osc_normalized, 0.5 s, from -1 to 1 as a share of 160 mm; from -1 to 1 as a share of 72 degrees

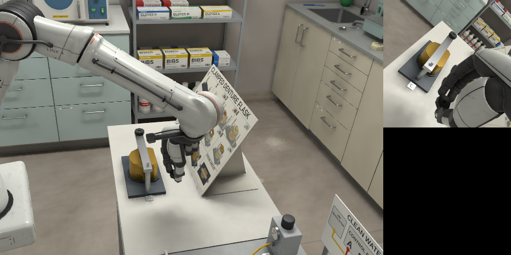R 574 -100 138, 4 -2 -100, 10 100 -1, 22, tips 21 44 176, 34 88 178, 9 87 178, -14 61 79, -31 59 72. Base. Camera 225 -909 824, 37 77 -52, 91 -40 6

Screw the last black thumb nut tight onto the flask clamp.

[-0.301, 0.490, 0.038, 0.002, 0.001, 0.330, 0.90, 0.000, 0.000, 0.000, 0.000, 0.000, 0.000, 0.000, 0.000, 0.000, 0.000, 0.000, 0.000, 0.000, 0.000, 0.000, 0.000, 0.000, 0.000]
